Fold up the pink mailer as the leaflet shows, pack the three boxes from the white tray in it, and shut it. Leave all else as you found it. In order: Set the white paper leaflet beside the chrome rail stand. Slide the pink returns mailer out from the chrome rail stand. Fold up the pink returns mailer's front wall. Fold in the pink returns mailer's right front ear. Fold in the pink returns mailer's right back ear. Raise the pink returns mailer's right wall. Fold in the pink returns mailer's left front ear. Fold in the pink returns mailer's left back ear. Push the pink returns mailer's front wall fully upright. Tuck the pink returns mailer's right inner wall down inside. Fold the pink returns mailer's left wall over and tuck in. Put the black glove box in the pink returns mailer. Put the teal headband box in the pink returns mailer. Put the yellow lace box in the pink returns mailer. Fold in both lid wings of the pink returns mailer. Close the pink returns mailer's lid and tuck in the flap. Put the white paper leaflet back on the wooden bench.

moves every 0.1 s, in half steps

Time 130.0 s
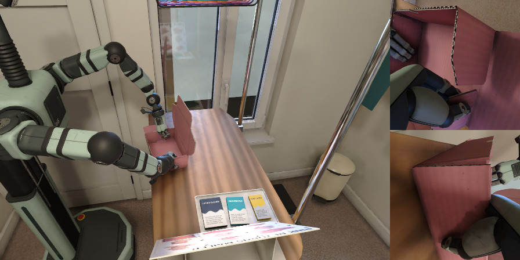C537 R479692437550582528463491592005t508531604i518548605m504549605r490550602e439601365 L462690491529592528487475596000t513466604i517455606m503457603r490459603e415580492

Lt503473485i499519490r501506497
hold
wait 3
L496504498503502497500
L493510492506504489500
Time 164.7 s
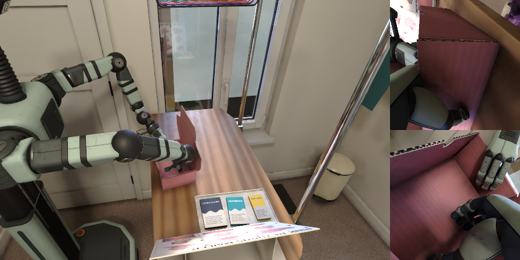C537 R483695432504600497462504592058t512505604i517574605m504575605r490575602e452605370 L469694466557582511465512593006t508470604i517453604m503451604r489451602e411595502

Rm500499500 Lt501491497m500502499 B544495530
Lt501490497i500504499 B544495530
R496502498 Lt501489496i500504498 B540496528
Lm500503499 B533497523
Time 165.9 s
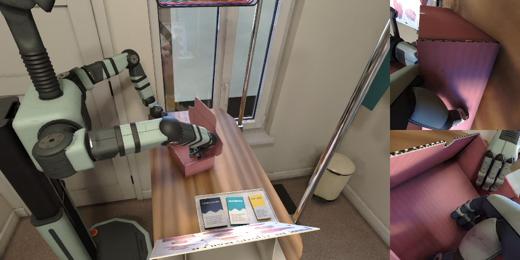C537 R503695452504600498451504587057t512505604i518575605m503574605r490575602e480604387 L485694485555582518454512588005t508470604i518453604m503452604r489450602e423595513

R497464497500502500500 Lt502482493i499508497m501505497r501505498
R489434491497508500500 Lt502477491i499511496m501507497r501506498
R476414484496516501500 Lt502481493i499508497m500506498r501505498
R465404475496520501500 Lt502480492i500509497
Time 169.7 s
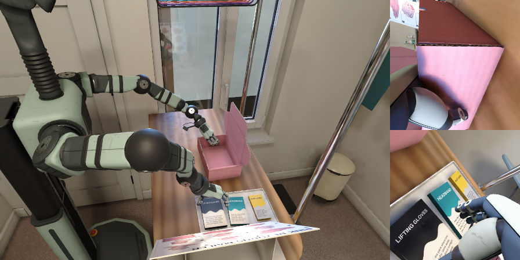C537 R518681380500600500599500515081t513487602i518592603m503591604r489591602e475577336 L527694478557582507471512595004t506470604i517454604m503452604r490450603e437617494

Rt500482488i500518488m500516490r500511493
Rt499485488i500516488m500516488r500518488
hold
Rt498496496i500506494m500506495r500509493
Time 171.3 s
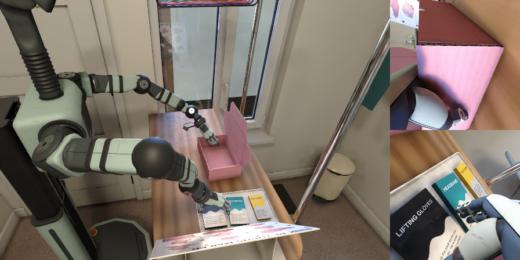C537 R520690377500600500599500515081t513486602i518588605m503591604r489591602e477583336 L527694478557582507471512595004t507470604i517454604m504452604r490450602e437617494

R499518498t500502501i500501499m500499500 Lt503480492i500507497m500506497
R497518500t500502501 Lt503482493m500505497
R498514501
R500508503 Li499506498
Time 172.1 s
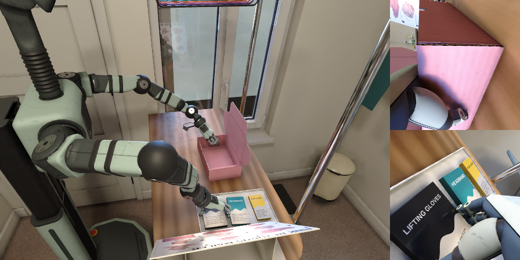C537 R521695377500600500599500515081t512486602i517586605m503589604r489588602e479587338 L527694478557582507471512595004t507470604i518454604m503452604r490450602e437617494

Rm500491501 Lt504480493m500506498
Rt501512504i500498501m500501500r500497500 Lt503482493i499506497
Rm500503500
Rt500513503i499496501m500503500r500497500
Rt500510503i500494502m500501501r500499500
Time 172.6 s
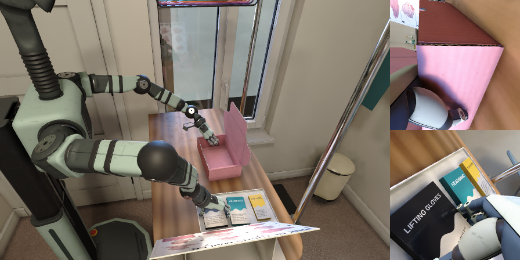C537 R521695377500600500599500515081t512490603i517587605m503589605r489585602e479587338 L527694478557582507471512595004t506470604i518454604m503452604r490450602e437618494

Rt500510503i500493502m500498501r500498500
R496502498t500511503i500492502r500497501
hold
Rt501513503 Lr500505498
Rt501514504m500498501r500498500
Rt501515504i499492502m500497501 Lt504480492i500507497m501506497
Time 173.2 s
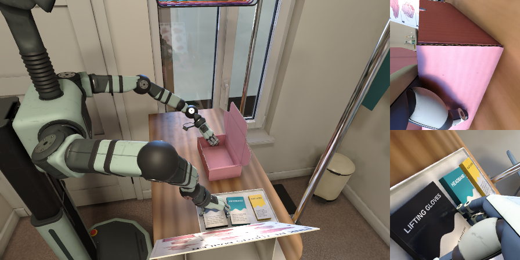C537 R521695377501600500599499515081t512490603i518586605m503588605r489585602e479587338 L527694478557582507471512595004t506470604i518454604m503452604r489450602e437617494

R496504498t500516503i499491502 Lt505477490i499509496m501507496r500506498
Rt500517503i499490502m500496500r500496501 Lt505475489i499510496m501508496r501506497
R496486498 Lt505473488i499511495
R496456498 Lr501507497
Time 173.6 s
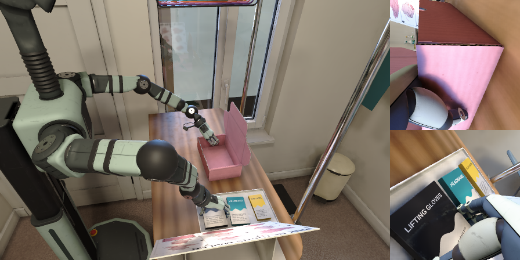C537 R521693377500600500599500515081t513491604i517586605m503586605r489585602e479586338 L527694478557582507471512595003t507470604i518455604m504452604r490450602e437617494

R501428510500498500500t500517503i500489502r501496501e481456484 Lt505477490i500509496m500507497r500505498
R507414526t500518504i500488503m500498501 Lt504481492i499507497m500506497
R515420545500498500500t500520504m500497501 Lt504482493i499506498m500505497
R522434565500496500500t500521504i500487503
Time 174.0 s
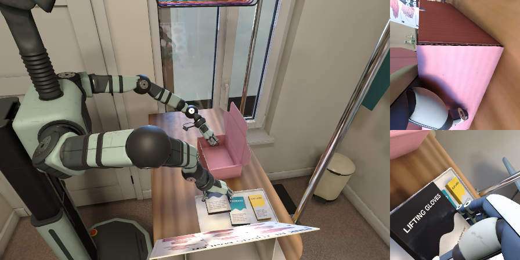C537 R523676384500600500599500516081t513490603i517586605m503585606r490584602e475576338 L527694478557582507471512595004t507470604i517454604m504452604r489450602e437617494

R527452577500496500500 Lt504480492i500507497m500506497
R530470580500496500500t500524504i500485503 Lt504477491i500509496m500507497
R531484585 Lt505475489i499511495r501506498
R530490590500496500500 Lt505477490i499509496
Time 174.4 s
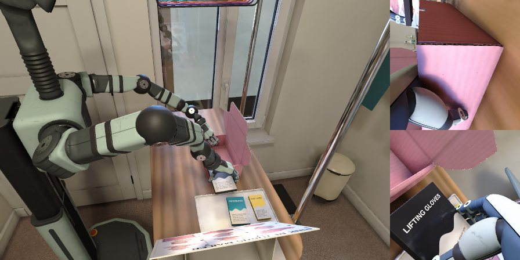C537 R529671399500600500598500519081t512491604i518586605m503585606r490585602e477574352 L527694478557582507471512595004t507470604i518455604m503452604r489450602e437617494

R526492594 Lt504482493i499506497m501506497r501505498
R518494598500496497500
R507498603
R496502606500496500500 Lt504481492i500507497m500506497
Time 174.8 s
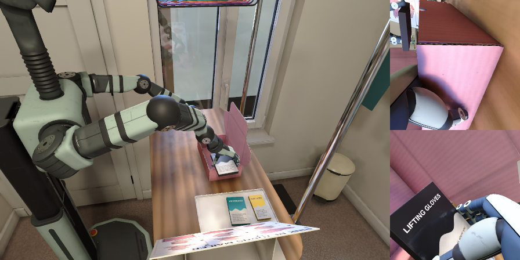C537 R533671424500600500598500522081t512491604i518586605m503585606r490585602e479577371 L527694478557582507471512595004t507470604i517454604m504452604r490450602e437617494

R490508611500496500500 Lt504478491i500509496
R484516617 Lt505475489i500511495m500507496r500506497
R483514594502498499500 Lt503482493i499506497m500505497r500505498
R490506546 Li499506498
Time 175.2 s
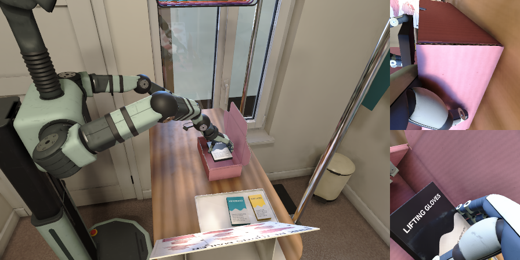C537 R530673445500600500597500524081t512491604i518586605m503585606r490585602e475584390 L527694479557582507471512595004t507470604i518454604m504452604r489450602e437617494

Lt504481493m500506498
R499498493 Lt504482494
hold
hold
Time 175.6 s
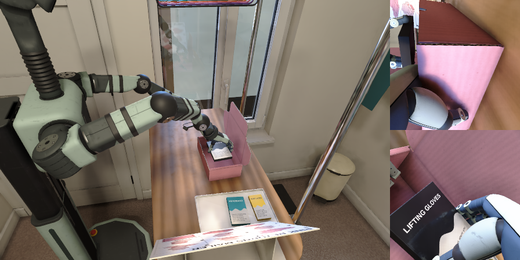C537 R530674445500600500597500524081t512491604i518586605m503585606r490585602e475585391 L527694478557582507471512595004t507470604i518454604m504452604r489450602e437617494

hold
R499496496
Lt504479491i499508496m500506496
Lt505476489i499510495m500507496
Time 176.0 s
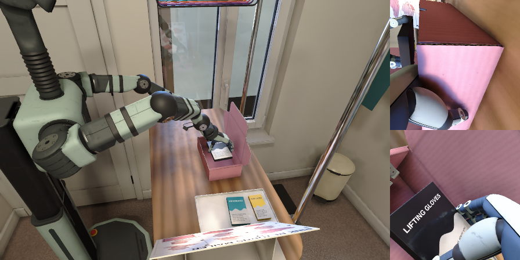C537 R530673445500600500597500524081t512491604i518586605m503585606r490585602e475585390 L527694478557582507471512595004t507470604i518455604m504452604r489450602e437617494

Lt504478490i499509496
Lt504482493i499506497m500505497
R497504500 Lm500505498
R497538503
R500570506500498500500t500522504i499484503m500497500r500495501
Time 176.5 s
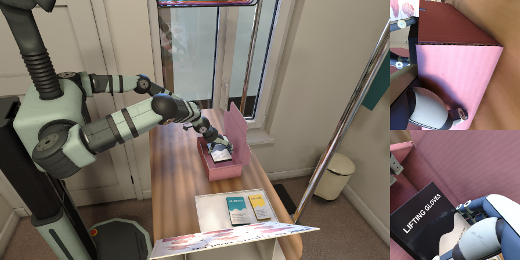C537 R530679445500600500597500524081t512491604i518586605m503585606r490585602e476587391 L527694478557582507471512595004t507470604i517454603m504452604r489450602e437617494

R500576506
R500564503
R498546501 Lt504481493i500508497m500506497
R497534500 Lt505478491i500509496m500507496
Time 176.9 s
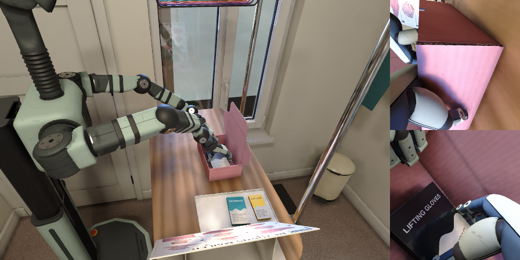C537 R531691446500600500597500525081t513490603i517585605m503585606r489584603e476598395 L527694478557582507471512595004t507470604i517454603m504452604r489450602e437617494

R497522497 Lt505475489i500511495m500508496r501506498
R497514497t500517504i500489502m500498500r500497500 Lt505477490i500510496m500507497
R497506497t500505502i500496501m500499500r500499500 Lt504482494i499506498m500505498r501505498
Rt500499500i500501500m500501500r500501500 Lr500505498
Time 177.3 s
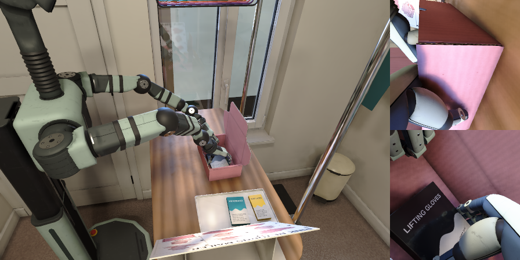C537 R531695446500600500597500525081t512490603i517585605m503585606r489584602e476601395 L527694478557582507471512595004t507470604i519455604m504452604r490450602e437617494

R499502498
Ri500501500m500501500r500501500 Lt504480492i500507497m500506497
Rt500501500m500502500r500501500 Lt505477491i500509496m500507497
Rt500498499i500503498m500505499r500503500 Lt505475489i500511495m500508496r501506497
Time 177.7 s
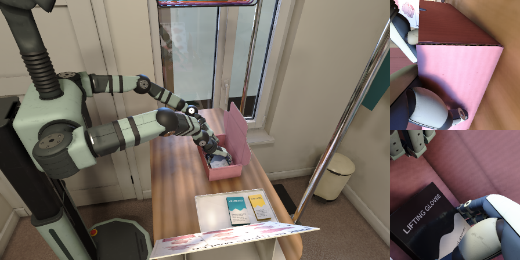C537 R531695447500600500597500525081t513488603i517588605m503585606r489586602e476602396 L527694478557582507471512595004t507470604i518454604m504452604r489450602e437617494

Ri500503498m500506499r500503500 Lt506474488i499511495
R497500497i500504498m500506499 Lt505477490i499509496
Ri500503498 Lt504482493i498505497m501506497r500504498
Ri500504497m500502500
Ri500504497m500499500 Li499506497
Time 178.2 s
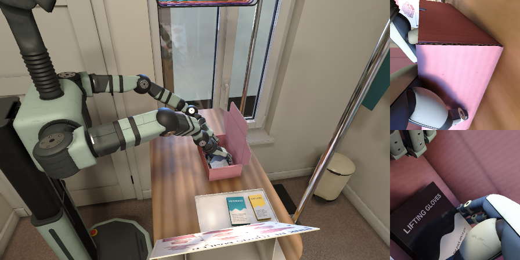C537 R531695446500600500597500525081t512486602i517589604m503592605r489589602e476602395 L527694478557582507471512595004t507470604i517454603m504452604r489450602e437617494

Ri500504496 Lt504481492i500508497m500506497
Ri500504496m500498500 Lt505478491i500509497m500507497r501505498
Ri500501499 Lt504482493i499507497m500506497r501504498
Ri500499501m500498501 Li499506497
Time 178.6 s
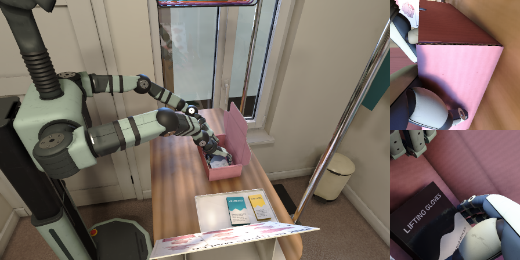C537 R531695446500600500597500525081t512486602i517592602m503590605r489589602e476602395 L527694478557582507471512595004t507470604i518454604m504452604r490450601e437617494

hold
Li500507497
Ri500499501
hold
hold
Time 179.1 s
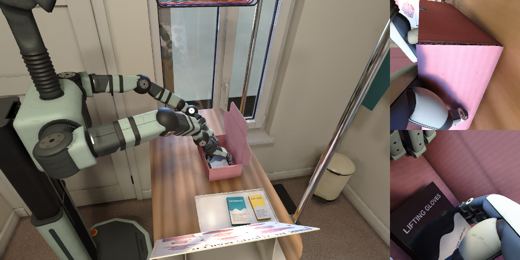C537 R531695446500600500597500525081t512486602i517590604m503590605r489589602e476601395 L527694478557582507471512595004t507470604i518454603m504452604r490450601e437617494

hold
hold
R496502498
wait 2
R497472497498498501500e503488492
R497444497m501498500
